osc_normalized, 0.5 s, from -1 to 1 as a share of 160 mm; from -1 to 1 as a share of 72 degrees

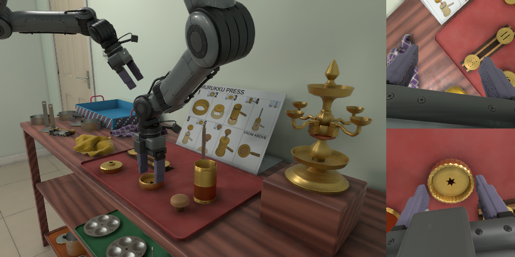R 202 -99 44, 0 0 -100, 27 96 0, 75. L 406 138 291, 39 -36 -85, -88 -43 -21, 94. Base. Camera -364 -581 401, 83 49 -28, 51 -86 1

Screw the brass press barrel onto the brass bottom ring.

[0.020, -0.169, 0.516, -0.003, 0.002, 0.458, -0.74, 0.000, 0.000, 0.000, 0.000, 0.000, 0.000, -1.00, 0.000, 0.000, 0.000]
